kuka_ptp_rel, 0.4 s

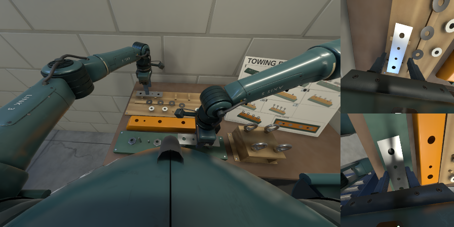R joints 107 33 -120 133 -93 66 10, 297 -109 923, -1 0 -100, 100 -6 -1, 43. L joints 84 10 -94 40 -90 82 -63, 623 127 902, 0 0 -100, -100 6 0, 58. Torso joints 411. Base. Head 0 52. Camera 104 0 1332, 62 0 -79, 0 -100 0

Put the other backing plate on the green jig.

R: PTP_REL {A1 -1.29, A2 -0.40, A3 -0.84, A4 -0.43, A5 -1.80, A6 -0.60, A7 0.54}
R: GRIP(33.7)
L: PTP_REL {A1 -1.53, A2 -0.75, A3 -0.31, A4 -1.66, A5 -0.36, A6 -1.48, A7 -0.81}
